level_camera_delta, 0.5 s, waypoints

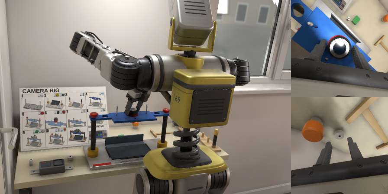R 232 619 1545, -33 94 9, -25 0 -97, 40. L -24 440 1173, -26 94 22, 64 0 77, 65. Base. Camera 668, 2 30 95, 100 -8 0

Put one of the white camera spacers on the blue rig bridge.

R500500500 L495473505499499499497 B500500500
